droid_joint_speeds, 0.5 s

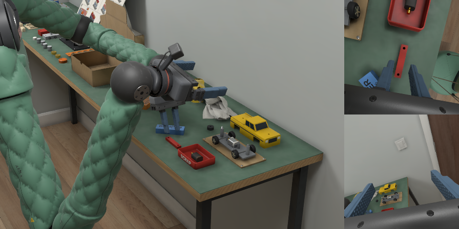R joints 8 16 45 144 -114 88 -3, 537 -464 441, 92 33 -20, 29 -93 -21, 110. L joints 52 41 -77 116 -119 72 -6, 626 37 57, 7 -31 -95, -98 -21 0, 30. Torso joints 824. Base. Camera 71 -1605 935, 29 85 -43, 95 -32 0

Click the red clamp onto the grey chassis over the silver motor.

[0.00, 0.00, 0.00, 0.00, 0.00, 0.00, 0.00, 0.00, -0.02, -0.02, -0.01, -0.03, -0.03, -0.02, -0.01, 0.73, 0.000, 0.000, 0.000, 0.000]
